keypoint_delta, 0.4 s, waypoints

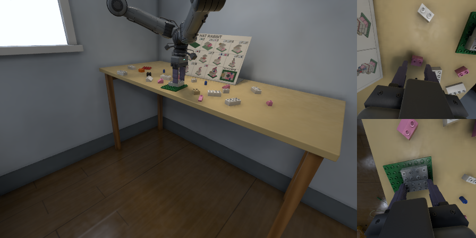R 14 245 935, 0 100 -1, 53 0 85, 57. L 12 238 1123, 0 100 0, -60 0 -80, 46. Base. Camera 1026, 2 46 89, 100 -5 0

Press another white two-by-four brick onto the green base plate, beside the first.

R500516498506500509496500492 L500500500500500500500500501 B500500500
